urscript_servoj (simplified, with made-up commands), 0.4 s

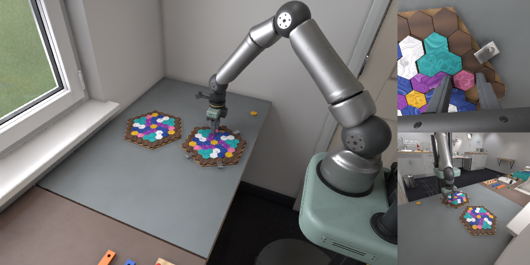R joints 29 47 10 100 -13 34 -11, 533 -196 28, 0 0 -100, -1 -100 0, 34. Torso joints 530. Base. Camera 241 709 748, 30 -73 -62, -92 -40 3
servoj([0.5116, 0.8244, 0.1769, 1.7509, -0.2354, 0.5871, -0.1857])
rq_move(175)
set_torso([0.530])
set_base([0.000, 0.000, 0.0000])

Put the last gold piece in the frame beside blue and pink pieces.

servoj([0.5463, 0.7870, 0.1894, 1.7603, -0.2319, 0.6166, -0.2223])
rq_move(159)
